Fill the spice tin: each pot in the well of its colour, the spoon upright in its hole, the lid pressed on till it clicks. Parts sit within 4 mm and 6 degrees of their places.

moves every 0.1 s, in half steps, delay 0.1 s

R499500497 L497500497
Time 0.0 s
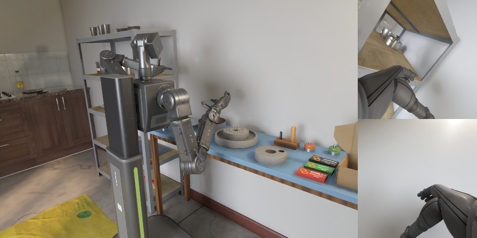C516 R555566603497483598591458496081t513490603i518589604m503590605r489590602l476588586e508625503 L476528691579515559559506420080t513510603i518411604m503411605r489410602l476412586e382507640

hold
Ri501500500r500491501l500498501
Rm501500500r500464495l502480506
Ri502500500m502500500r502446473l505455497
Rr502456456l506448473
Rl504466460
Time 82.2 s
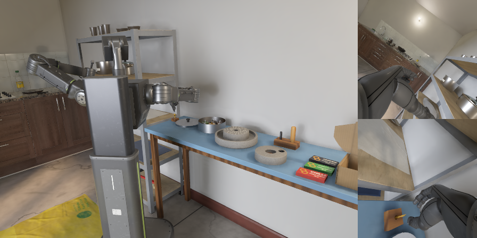C516 R482610712520597512490489599028t513519605i520560605m505560605r492534556l482533550e516565618 L342528679520515597598506479080t513510603i518411604m503411605r489410602l476412586e305507580

R499506496500450500500
R499508496500452500500e513496492
R499510496500452500500
R501510496500452500500
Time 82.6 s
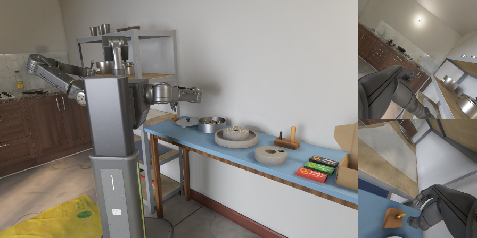C516 R482611712516597517463490592028t513519605i520560605m505560605r492534556l482533550e519565616 L342528679520515597598506479080t513510603i518411604m503411605r489410602l476412586e305507580

R501510498500454500500
R499508497502462501500
R497504497502470501500
R497504497502480501500
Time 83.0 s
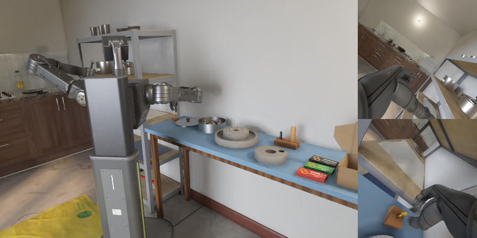C516 R483612712511597520444490582028t513519605i520560605m505560605r492534556l482533550e519565616 L342528679520515597598506479080t513510603i518411604m503411605r489410602l476412586e305507580

R497502497500488500500
R497502497
hold
hold
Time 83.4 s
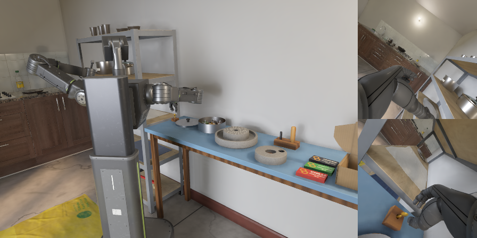C516 R483612712509597521437489577028t513519605i520560605m505560605r492534556l482533550e519566616 L342528679520515597598506479080t513510603i518411604m503411605r489410602l476412586e305507580

hold
R497514497t500505500i500495500m500495500
R497528497
R497542495501498498500t500505500i500495500m500495500
R499546496t500505500i500494500m500495500
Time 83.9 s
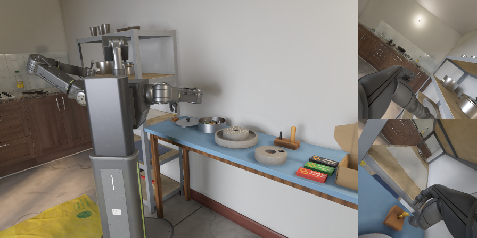C516 R483614712509597521437489577022t513522605i520556605m505556605r492534556l482533550e519567616 L342528679520515597598506479080t513510603i518411604m503411605r489410602l476412586e305507580

R499538496i500495500m500495500
R497528497t500504500i500494500m500495500
R497514497500500500500t500505500i500494500m500495500
R497508497t500505500i500494500m500495500
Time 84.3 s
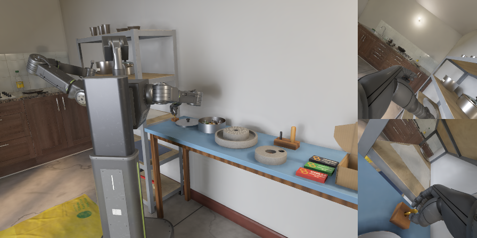C516 R483620712510597522436489576011t513527605i520550606m505550605r492534556l482533550e518570616 L342528679520515597598506479080t513510603i518411604m503411605r489410602l476412586e305507580

Rt500505500i500494500m500495500
Rt500505500i500495500m500495500
Rt500502499i499498499m500499499
Rt500507497i499496498m500498498r500500499l500500499
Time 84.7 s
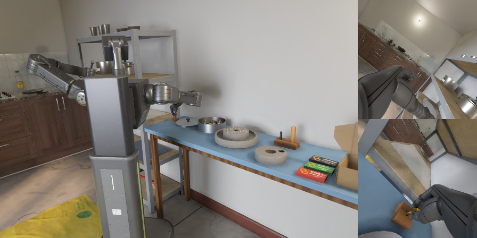C516 R483621712509597521436489576002t513531605i520544606m505545606r492534556l482533550e518570616 L342528679520515597598506479080t513510603i518411604m503411605r489410602l476412586e305507580

Rt501512495i498495497m499496497r500500497l500500498
Rt501513495m499495497
R497496497i498494498l501500498
R497492497r500500498l501501498
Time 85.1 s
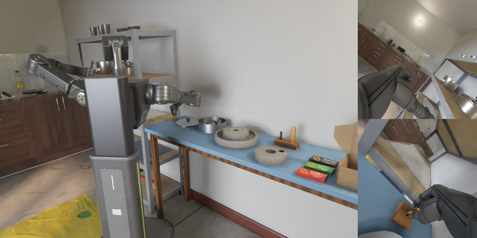C516 R483621712509597521436490576000t512533604i520544605m505545605r492534553l482533548e517570616 L342528679520515597598506479080t513510603i518411604m503411605r489410602l476412586e305507580

R499476496t502510497m500495498r500500498
R505458491i499493497r500500498l500500498
R527436479e529470488
R551422466t501511496r500500498l500500498e547462471
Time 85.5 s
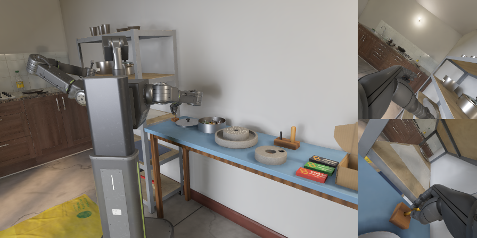C516 R483618712509597521436489576000t513532604i520544606m505545605r492534551l483534546e518569616 L342528679520515597598506479080t513510603i518411604m503411605r489410602l476412586e305507580

R576420450e563460453
R594428439
R607444431t502511496i498494498r500501498l500501499
R615458427
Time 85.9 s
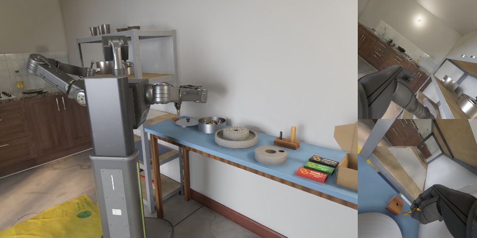C516 R496605704510597522436489576000t513532604i520544605m505545605r492534549l482534544e531562606 L342528679520515597598506479080t513510603i518411604m503411605r489410602l476412586e305508580

R618472424
R621482421
R623488421r499501499l500501499
R623492421e538492424
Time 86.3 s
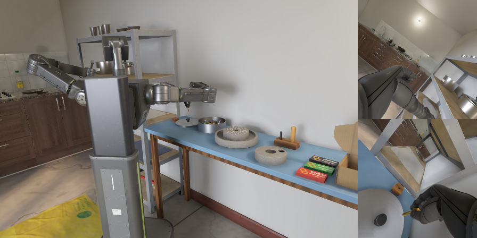C516 R515600693509597522436489576000t513532604i520544606m505545605r492535548l482535544e540561592 L342528679520515597598506479080t513510603i518411604m503411605r489410602l476412586e305508580

R623496423e532488430
R623500423
R623504421
R621504422
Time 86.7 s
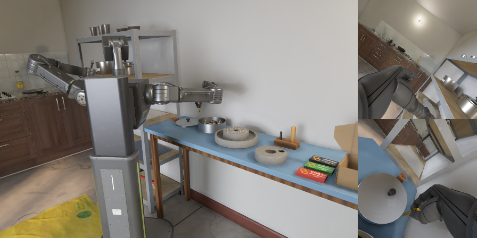C516 R532600683509597522436489576000t513532604i520544606m505545605r491535547l482535543e545559582 L342528679520515597598506479080t513510603i518411604m503411605r489410602l476412586e305508580

R618506424
R611508428
R592510441
R571510453
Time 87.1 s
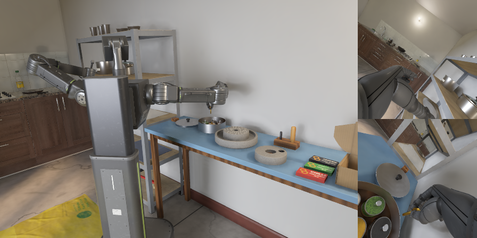C516 R552601671509597522436489576000t513532604i520544606m505545605r491535547l482535543e547558573 L342528679520515597598506479080t513510603i518411604m503411605r489410602l476412586e305508580

R545510470
R525510481
R510506488
R502504494
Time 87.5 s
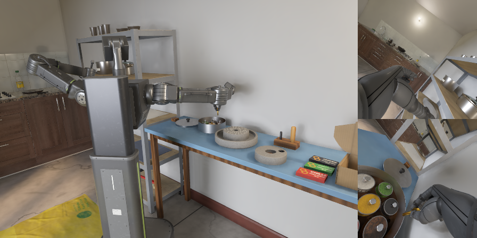C516 R562602665509597521436489576000t513532604i520544606m505545605r491535547l482535543e548558570 L342528679520515597598506479080t513510603i518411604m503411605r489410602l476412586e305508580

hold
hold
hold
R496514499499500497500
R496530499497500497500
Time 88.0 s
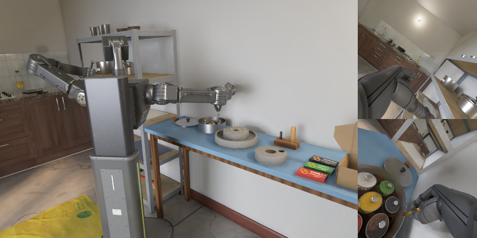C516 R563603665509597521436489576000t513532604i520544606m505545605r491535547l482535543e548559570 L342528679520515597598506479080t513510603i518411604m503411605r489410602l476412586e305508580

R494554498495500494500
R494570498494500494500
R495570496
R495562496
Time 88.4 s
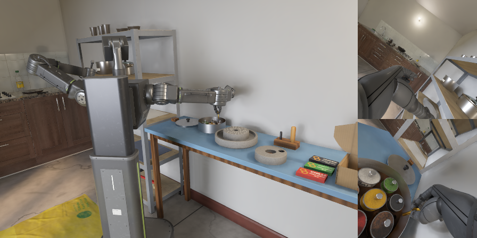C516 R562610665511597519436492576000t513532604i520544606m505545605r491535547l482535543e548560571 L342528679520515597598506479080t513510603i518411604m503411605r489410602l476412586e305508580

R497548497
R497542497e494514519
R499532497e495510517
R496526499
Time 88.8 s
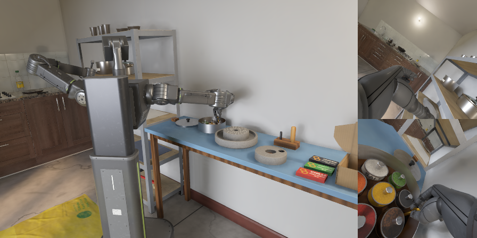C516 R562619664512598518435494576000t513532604i520544606m505545605r491535547l482535543e547563572 L342528679520515597598506479080t513510603i518411604m503411605r489410602l476412586e305508580

hold
hold
R497502497
hold
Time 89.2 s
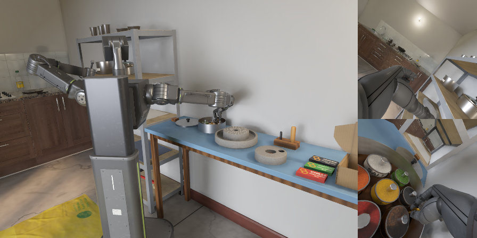C516 R562622665512598518436494576000t513532604i520544606m505545605r491535547l482535543e547564573 L342528679520515597598506479080t513510603i518411604m503411605r489410602l476412586e305508580

hold
Rt501505498i499497499m500497499
R497498497t501500500i500499500m500500501
R496496499t500499500i500501500m500501500
